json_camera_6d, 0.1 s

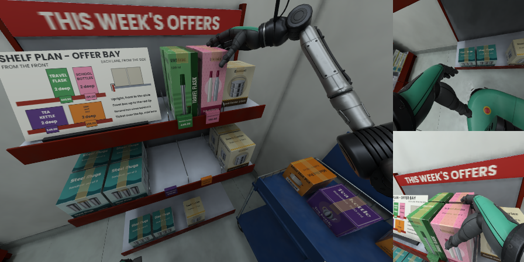R 64 -256 439, -79 51 34, -27 -79 55, 96, tips 15 -13 123, 21 116 119, 4 107 125, -13 106 122, -28 104 103. L -257 595 540, 31 77 55, 71 20 -68, 96, tips 15 12 123, 21 -106 124, 4 -106 125, -12 -107 122, -28 -104 102. Base. Head 0 36. Camera 1427, 0 -79 -61
{"right": {"position": [0.064, -0.256, 0.439], "rotation": [-0.548, -0.344, -0.762, -0.267, -0.791, 0.550], "gripper": 0.096, "thumb": [0.015, -0.013, 0.123], "index": [0.021, 0.116, 0.119], "middle": [0.004, 0.107, 0.125], "ring": [-0.013, 0.106, 0.122], "little": [-0.028, 0.104, 0.103]}, "left": {"position": [-0.257, 0.595, 0.540], "rotation": [0.633, -0.600, 0.489, 0.710, 0.198, -0.675], "gripper": 0.096, "thumb": [0.015, 0.012, 0.123], "index": [0.021, -0.106, 0.124], "middle": [0.004, -0.106, 0.125], "ring": [-0.012, -0.107, 0.122], "little": [-0.028, -0.104, 0.102]}, "base": [0.000, 0.000, 0.000], "head": [0.001, 0.627]}

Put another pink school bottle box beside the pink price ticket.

{"right": {"position": [0.072, -0.273, 0.426], "rotation": [-0.548, -0.344, -0.762, -0.267, -0.792, 0.549], "gripper": 0.096, "thumb": [0.015, -0.013, 0.123], "index": [0.021, 0.108, 0.124], "middle": [0.004, 0.106, 0.126], "ring": [-0.012, 0.108, 0.122], "little": [-0.028, 0.105, 0.102]}, "left": {"position": [-0.256, 0.595, 0.540], "rotation": [0.633, -0.600, 0.489, 0.710, 0.198, -0.675], "gripper": 0.096, "thumb": [0.015, 0.012, 0.123], "index": [0.021, -0.106, 0.124], "middle": [0.004, -0.106, 0.125], "ring": [-0.012, -0.107, 0.122], "little": [-0.028, -0.104, 0.102]}, "base": [0.000, 0.000, 0.000], "head": [0.002, 0.627]}
